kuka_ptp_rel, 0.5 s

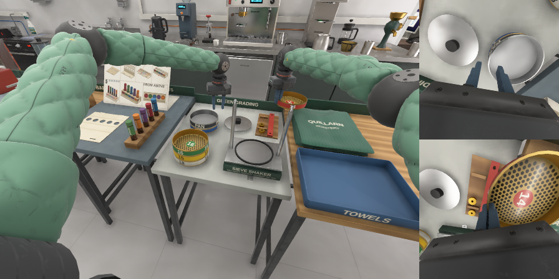R joints 98 -2 -111 35 -69 84 0, 1049 72 141, 0 0 -100, 57 -82 0, 2. L joints 109 40 -122 80 108 -74 63, 925 339 112, 0 0 -100, -50 87 0, 34. Torso joints 541. Camera 146 39 553, 72 32 -62, 41 -91 0

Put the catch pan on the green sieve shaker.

R: PTP_REL {A1 -0.05, A2 -0.09, A3 -0.01, A4 -0.19, A5 0.01, A6 0.04, A7 -0.08}
R: GRIP(0.2)
L: PTP_REL {A1 -1.51, A2 0.46, A3 0.09, A4 0.66, A5 -1.18, A6 1.29, A7 0.54}
